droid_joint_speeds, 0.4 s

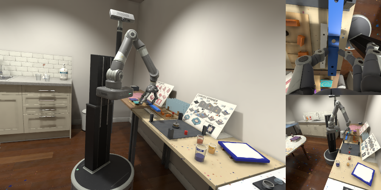R joints -99 22 -48 135 18 41 140, 267 293 139, -3 -3 -100, -53 -85 4, 27, tips 0 -27 175, 30 108 170, 0 24 177, -30 94 177. Torso joints 811. Base. Camera 992 -1026 516, -51 83 -20, 84 54 10

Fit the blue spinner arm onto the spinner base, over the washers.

[0.01, 0.00, 0.00, 0.00, 0.00, 0.00, -0.01, 0.92, 0.000, 0.000, 0.000, 0.000, 0.000, 0.000, 0.000, 0.000, 0.000, 0.000, 0.000, 0.000, 0.000, 0.076, 0.000, -0.001]
